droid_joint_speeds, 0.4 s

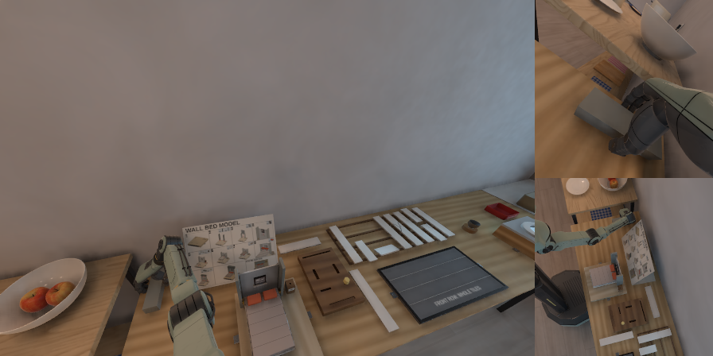R joints -6 41 45 36 -75 -75, 718 196 33, -1 0 -100, 25 97 0, 71, tips 19 11 149, 27 102 150, 5 101 150, -16 103 146. Torso joints 691. Base. Head -30 33. Camera 108 -44 892, 73 -42 -55, -50 -87 0

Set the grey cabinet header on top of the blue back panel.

[0.00, 0.00, 0.00, 0.00, 0.00, 0.00, 0.53, 0.000, 0.027, 0.000, 0.000, -0.027, 0.000, 0.000, -0.027, 0.000, 0.000, -0.026, 0.000, 0.000, 0.000, 0.000, 0.000, 0.00, 0.00]
